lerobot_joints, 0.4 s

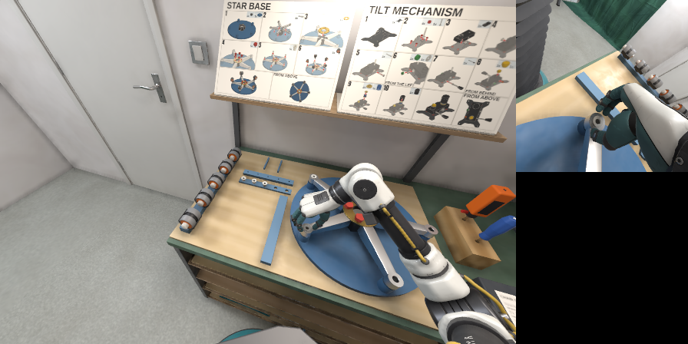R joints 17 49 124 87 -94 -39, 401 -258 102, -2 1 -100, 22 98 1, 31, tips 15 25 124, 23 70 125, 6 71 125, -10 40 61, -22 40 55. Torso joints 246. Base. Head -13 35. Camera 138 -24 608, 72 -18 -67, -22 -98 2
{"j1.pos": 16.9, "j2.pos": 49.0, "j3.pos": 124.2, "j4.pos": 87.1, "j5.pos": -93.6, "j6.pos": -39.3, "grip.pos": 32, "thumb_x.pos": 14.9, "thumb_y.pos": 24.8, "thumb_z.pos": 124.3, "index_x.pos": 23.3, "index_y.pos": 69.7, "index_z.pos": 125.5, "middle_x.pos": 6.0, "middle_y.pos": 71.2, "middle_z.pos": 124.9, "ring_x.pos": -9.5, "ring_y.pos": 39.7, "ring_z.pos": 60.9, "little_x.pos": -21.8, "little_y.pos": 40.1, "little_z.pos": 54.7, "t1.pos": 245.7, "forward.pos": 0.0, "left.pos": 0.0, "turn_left.pos": 0.0, "pan.pos": -12.7, "tilt.pos": 35.2}

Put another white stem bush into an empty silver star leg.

{"j1.pos": 22.7, "j2.pos": 47.2, "j3.pos": 119.3, "j4.pos": 86.5, "j5.pos": -97.2, "j6.pos": -39.4, "grip.pos": 29, "thumb_x.pos": 14.9, "thumb_y.pos": 26.2, "thumb_z.pos": 124.3, "index_x.pos": 23.3, "index_y.pos": 68.3, "index_z.pos": 125.4, "middle_x.pos": 6.0, "middle_y.pos": 68.2, "middle_z.pos": 124.9, "ring_x.pos": -9.5, "ring_y.pos": 40.3, "ring_z.pos": 64.8, "little_x.pos": -21.8, "little_y.pos": 40.1, "little_z.pos": 56.7, "t1.pos": 245.7, "forward.pos": 0.0, "left.pos": 0.0, "turn_left.pos": 0.0, "pan.pos": -12.7, "tilt.pos": 35.2}
